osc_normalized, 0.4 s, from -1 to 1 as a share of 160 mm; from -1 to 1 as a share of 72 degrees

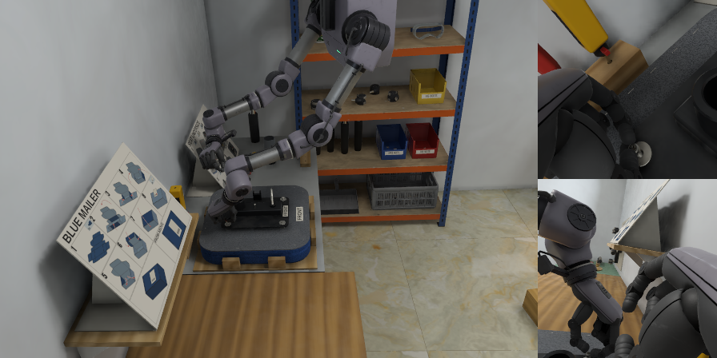R 558 81 240, -15 70 -70, 52 66 54, 11, tips 15 28 108, 23 65 110, 5 43 74, -11 40 66, -27 38 59. L 573 220 109, -12 -6 -99, -86 50 8, 0, tips 16 -33 108, 21 -53 110, 5 -45 62, -12 -43 55, -28 -40 51. Base. Camera 640 1633 1143, -14 -84 -52, -97 21 -7

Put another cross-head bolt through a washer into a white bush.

[0.000, 0.000, 0.000, 0.000, 0.000, 0.000, 0.77, 0.000, 0.000, 0.000, 0.000, 0.000, 0.000, 0.000, 0.000, 0.000, 0.000, 0.000, 0.000, 0.000, 0.000, 0.000, 0.003, 0.001, -0.042, 0.002, 0.007, 0.000, 1.00, 0.000, 0.000, 0.000, 0.000, 0.000, 0.000, 0.000, 0.000, 0.000, 0.000, 0.000, 0.000, 0.000, 0.000, 0.000, 0.000, 0.000, 0.000]
